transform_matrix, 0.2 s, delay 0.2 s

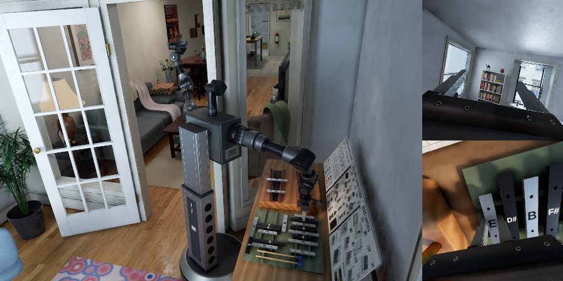R 269 -582 23, 0 0 -100, -84 -54 0, 21. L 175 491 1028, -63 -71 33, -75 66 -3, 110. Base. Camera -1086 -1409 1241, 57 71 -40, 76 -64 -6
right matrix: 0.537 -0.843 0.001 0.269 -0.843 -0.537 0.003 -0.582 -0.002 -0.003 -1.000 0.023; gripper: 0.021
left matrix: 0.193 -0.753 -0.629 0.175 0.266 0.657 -0.706 0.491 0.945 -0.031 0.327 1.028; gripper: 0.110
base: 0.000 0.000 0.000

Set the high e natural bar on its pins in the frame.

right matrix: 0.537 -0.843 0.002 0.270 -0.843 -0.537 0.003 -0.574 -0.001 -0.003 -1.000 0.095; gripper: 0.012
left matrix: 0.193 -0.753 -0.629 0.175 0.266 0.657 -0.706 0.490 0.945 -0.031 0.327 1.028
